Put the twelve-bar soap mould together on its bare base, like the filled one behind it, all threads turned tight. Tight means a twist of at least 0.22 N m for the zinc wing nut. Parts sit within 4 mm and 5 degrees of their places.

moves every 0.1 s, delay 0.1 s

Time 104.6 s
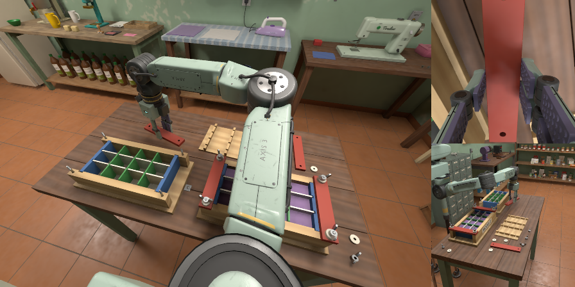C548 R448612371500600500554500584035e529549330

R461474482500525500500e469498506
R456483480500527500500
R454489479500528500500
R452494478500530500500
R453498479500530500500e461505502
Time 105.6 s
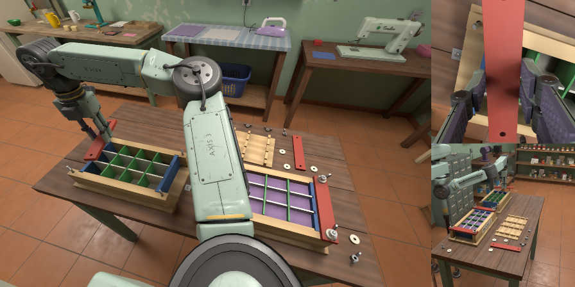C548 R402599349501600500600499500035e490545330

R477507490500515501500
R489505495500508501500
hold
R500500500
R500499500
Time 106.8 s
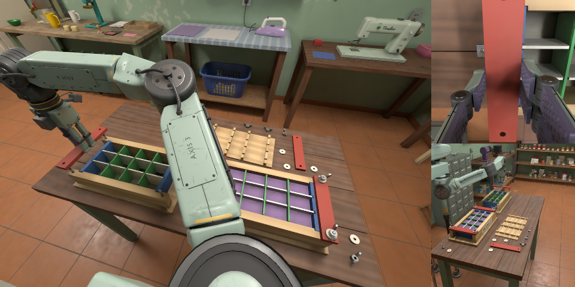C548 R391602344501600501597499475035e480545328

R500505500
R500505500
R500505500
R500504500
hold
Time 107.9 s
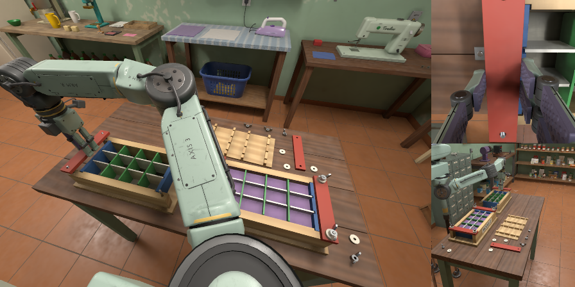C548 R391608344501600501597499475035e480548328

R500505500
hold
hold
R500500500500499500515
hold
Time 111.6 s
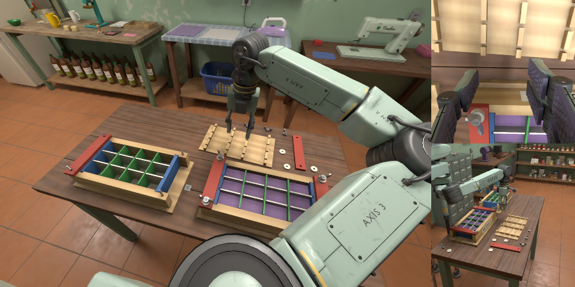C548 R523598357500600500597500477053e581554292

R556500505e511491472
R556499505e510497476
R555501505
R555504506
R555507506
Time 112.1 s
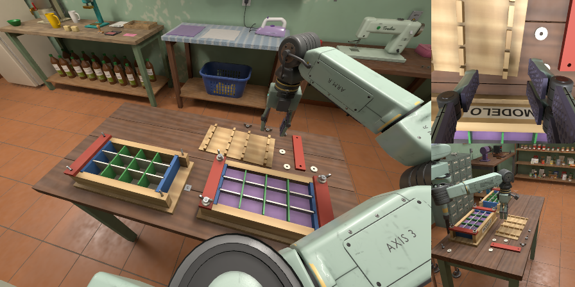C548 R553598360500600500597500477053e587554279

R553511505
R551519505
R547526505
R540537504
R529543503
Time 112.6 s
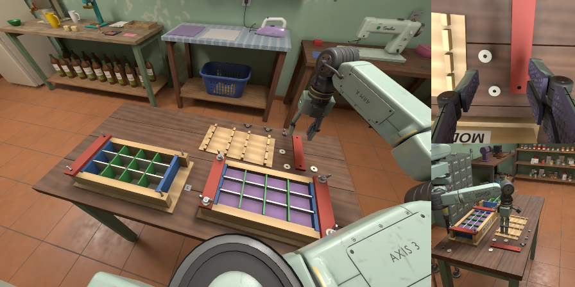C548 R580607363500600500597500477053e591559275

R516539502
R506529501
R501516500
hold
hold
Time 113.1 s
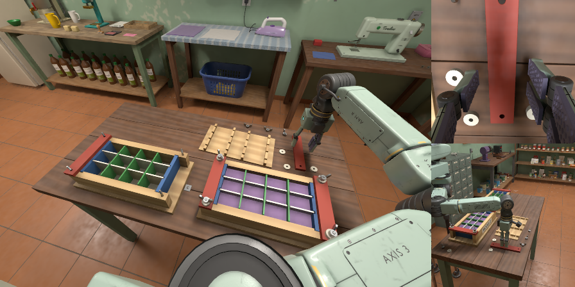C548 R586623363501600500597499477053e592568273

hold
R499509501500500501500
R499519501
R499522500
R500516500
R500509500
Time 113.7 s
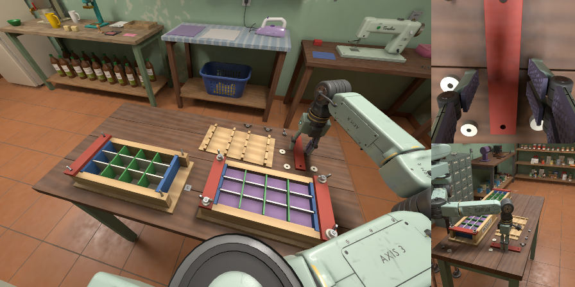C548 R586629363500600500597500477053e592571273

hold
hold
R500499500500500500473
hold
hold
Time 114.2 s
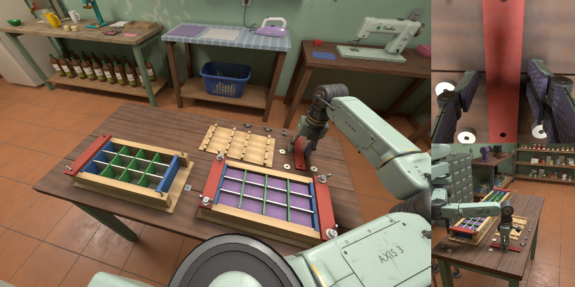C548 R586631363500600500597500477052e593572273

hold
hold
hold
hold
hold
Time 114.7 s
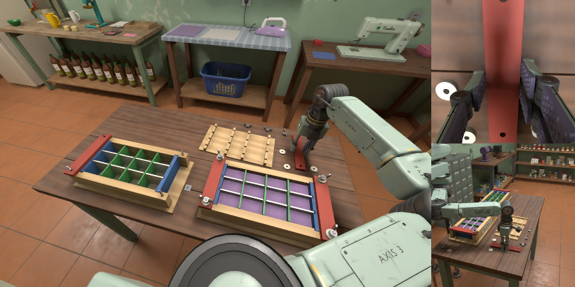C548 R586631363500600500597500477035e593572273

hold
hold
R499488500
R498475499
R494461498
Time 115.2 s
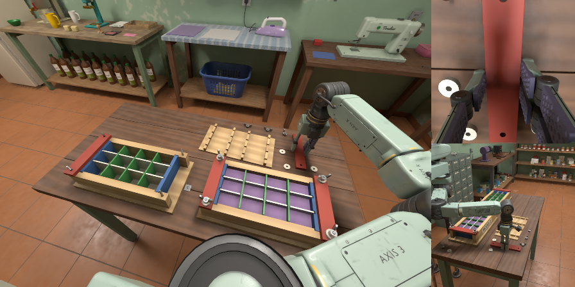C548 R586628363500600500597500477035e592571273

R489453496
R480450494e497478499
R473456491
R466463489
R460471487
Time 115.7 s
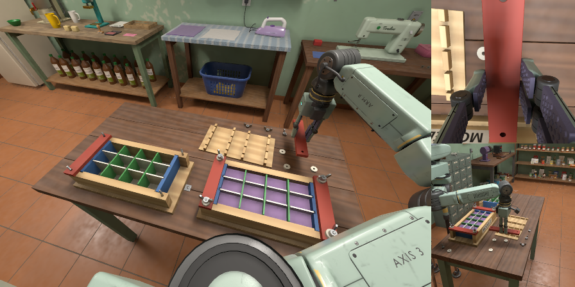C548 R576604360500600500597500477035e591560272

R454479485
R452485485
R449491484
R449495484
R448499484
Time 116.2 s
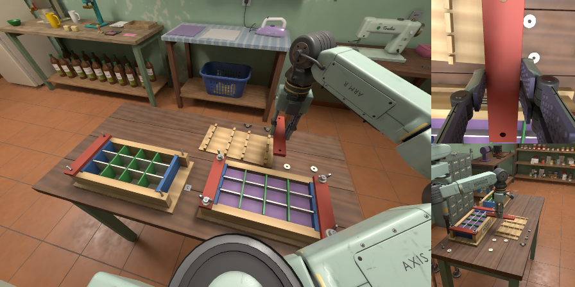C548 R552595352501600500597500477035e590552272

R447500484500501501500
R447501484
R448500484
R449500484
R449500484e488492521
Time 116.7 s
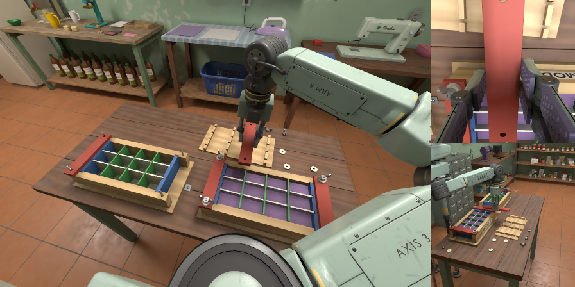C548 R524595343500600500597500476035e586547277

R448501484
R448501484
R449500484e481496531
R448501483500501500500e479504538
R448502484e475502538
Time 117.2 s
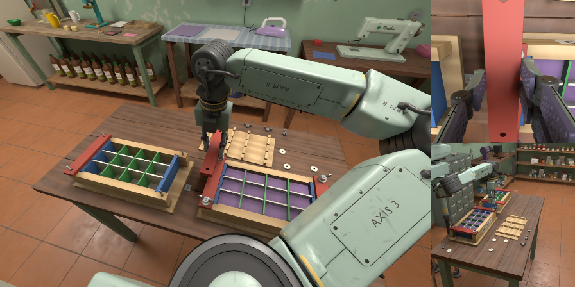C548 R497595334500600500597500476035e578542290

R448503484e471506541
R450505485e469504538
R453509485e468498532
R464512488499500501500e474498523
R477512492e484507517
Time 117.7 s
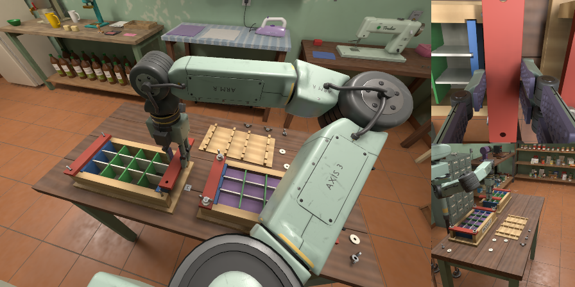C548 R471598326501600500597499476035e562543310

R490508497e493510510
Re498506504
hold
hold
R500500500
hold
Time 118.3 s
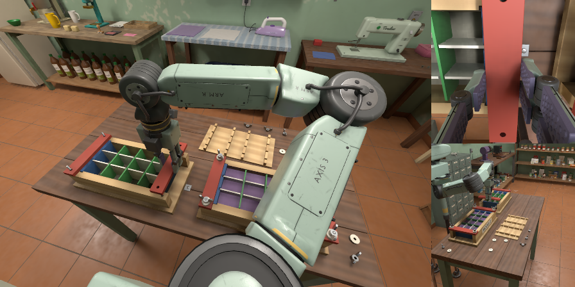C548 R467601324500600500597500475035e557545315

R500501500
R500501501501501500500
R500503501
R500504500
R500505500
R500504501
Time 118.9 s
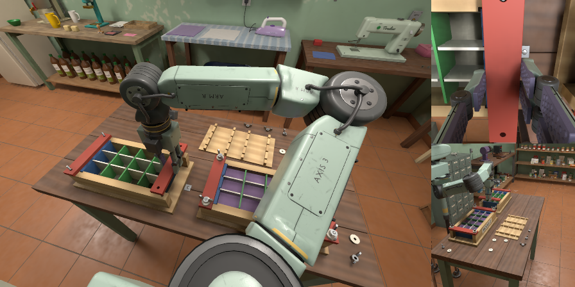C548 R467602325500600501597500475035e557545315

R500505500
R500505500
hold
hold
hold
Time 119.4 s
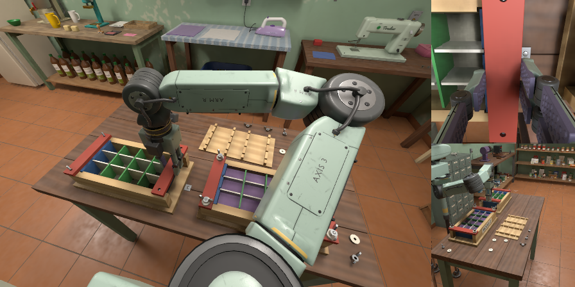C548 R467605325500600501597500475035e557546315

R500508500
R500515500
R500515500
R500511500
hold
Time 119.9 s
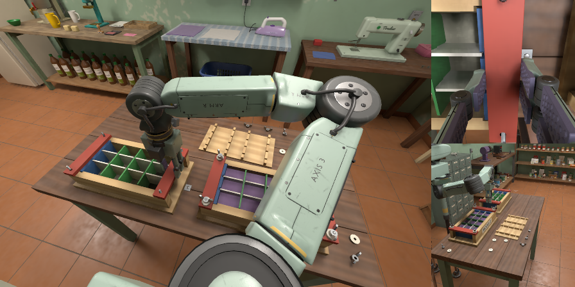C548 R467609325500600500597500475035e557548316

hold
R500500500
hold
R500500500500500500515
hold
hold
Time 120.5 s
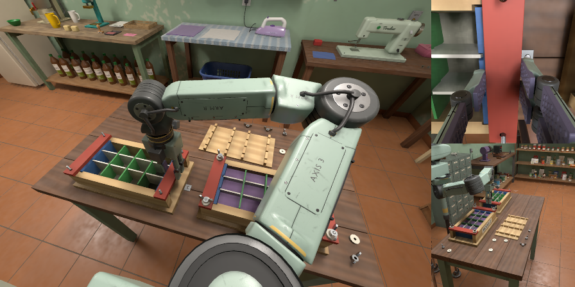C548 R467611325500600500597500475036e557548316

hold
hold
hold
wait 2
R504489500
R510477501500499500500
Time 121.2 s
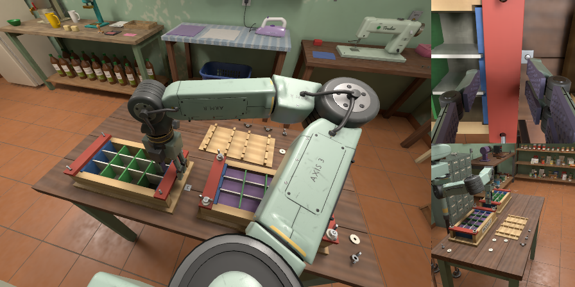C548 R467610325500600500597500475050e557548316

R523471503500497500500
R537472505500495500497e529504476
R548478506500494500500
R551486506499494500500
R553492507499494499500
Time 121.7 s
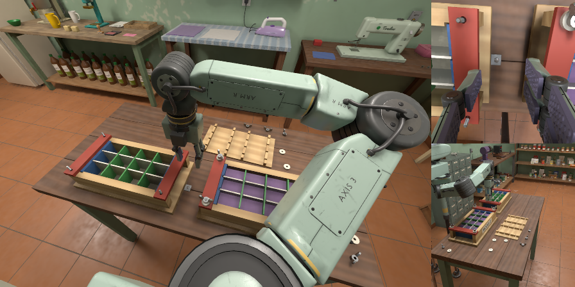C548 R485597327499600501598501482047e569549305

R554495507500494499500e530503457
R554498507500493499500e527501455
R556499507500493499500e524503455
R555500508500493499500e519499456
R553500508500494499497e515496458
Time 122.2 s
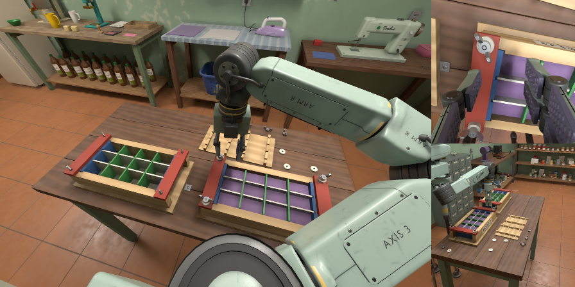C548 R513595331500600500600500494047e585553283

R553500507500494499500e512499462
R554500507500494500500e509497463
R554500507500494500500e507499467
R555500507500493499500e506503473
R555501507500493499500e502496476
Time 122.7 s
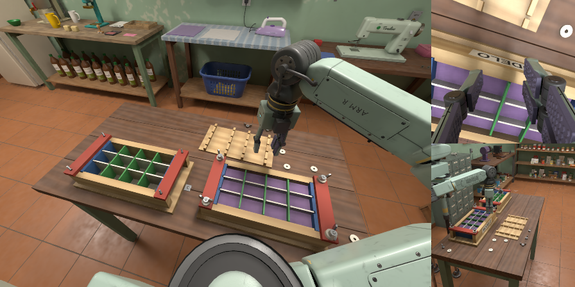C548 R542595335499600500600501505044e592552263

R554501507501493499500e501495479
R554502507501494499497
R553505507500494499500
R552511507500493499500
R550517507500493499500e500500494
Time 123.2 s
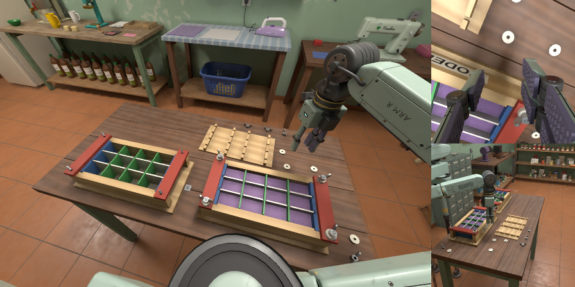C548 R570597339500600500599500517041e593554254

R547525507500494499500e500500495
R541532506501495499500
R531540505
R522546504500498500500
R511540503500498500500
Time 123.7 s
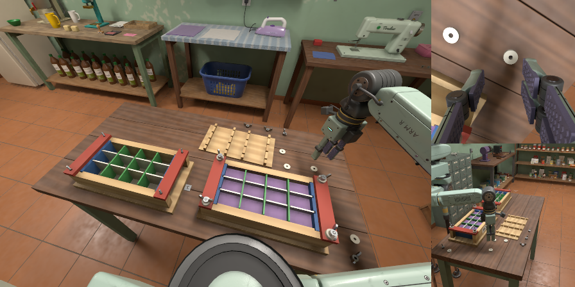C548 R592613341500600500597500525041e595559251

R504529502
R501515500
hold
hold
hold
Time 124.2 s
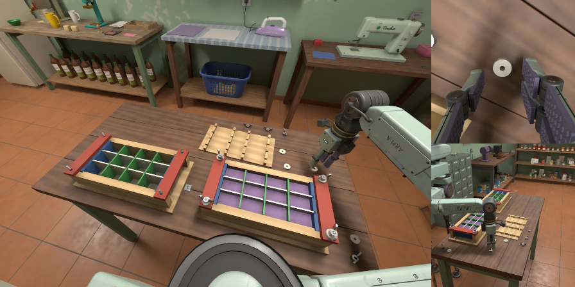C548 R594623342500600500596500527041e596565252

R499509501500500499500
R499517501
R499520501
R500515500
R499508500
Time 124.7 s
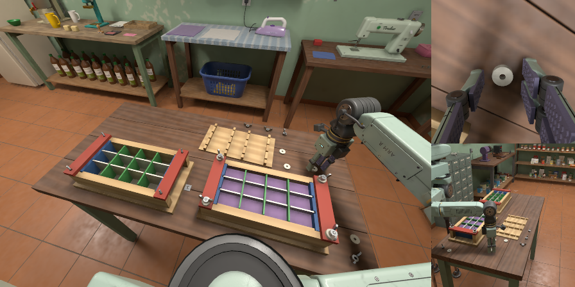C548 R594630342501600500596500527041e596568252

hold
R500500500
R500500500500500500472
hold
hold
hold
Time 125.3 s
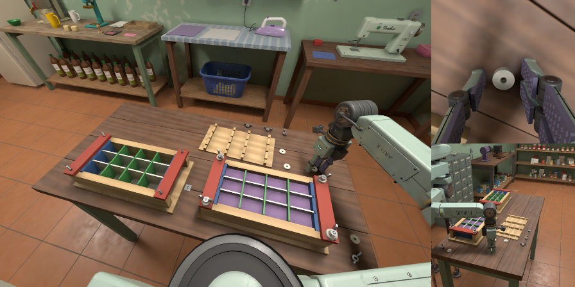C548 R594631342501600500596500527036e596569252

hold
hold
hold
hold
hold
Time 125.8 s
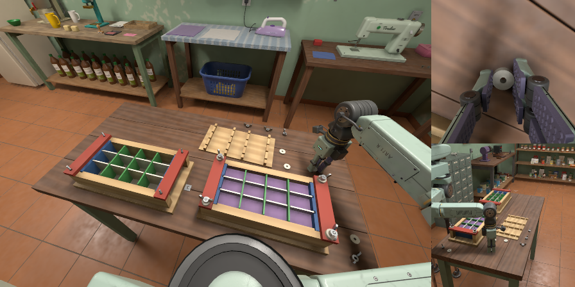C548 R594631342501600500596500527021e596569252

hold
R499487499
R497472499
R491458497
R484452496
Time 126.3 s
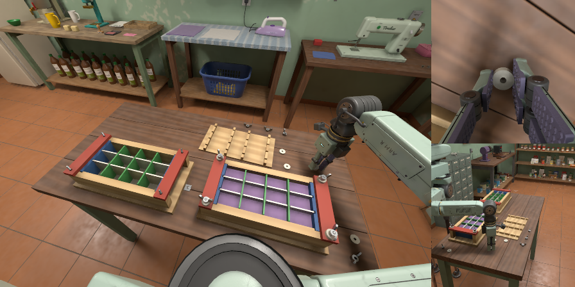C548 R593625342501600500596499527021e596566251

R474453493
R465459490
R457468488
R452477487
R449486486
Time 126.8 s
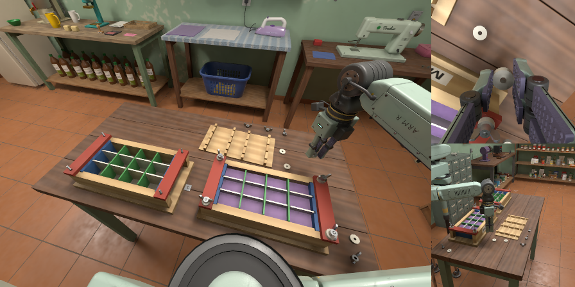C548 R578603338501600500596499527021e594554249

R447492486e498493502
R444496486
R444499485
R444500485
R445500485
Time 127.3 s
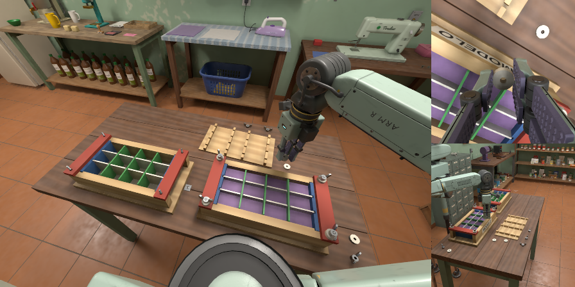C548 R550599330501600500596499527021e592548251

R445501486
R445501485e496497526
R445501485e497504534
R445501486e493499538
R443501486e489501547
